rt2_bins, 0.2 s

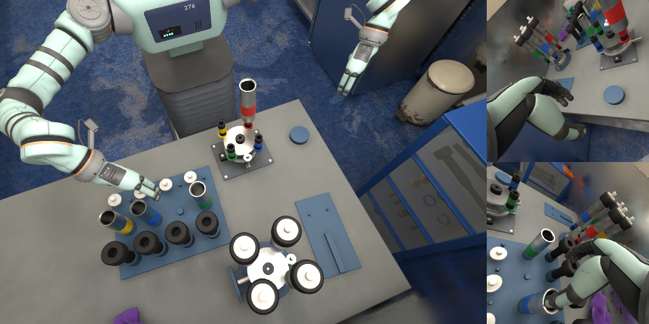R 604 -224 1005, 0 1 -100, 65 76 1, 69, tips 12 -1 104, 20 80 105, 6 80 105. L 502 358 1003, 0 0 -100, -71 71 0, 43, tips 13 -11 104, 20 -67 105, 5 -67 105. Base. Camera 878 -62 1578, -40 13 -91, 35 94 -2

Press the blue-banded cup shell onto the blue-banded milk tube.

0 137 108 108 128 128 130 39 128 128 128 128 128 128 128 128 128 128 128 128 128 128 128 117 128 128 128 128 128 128 128 128 128 128 128 128
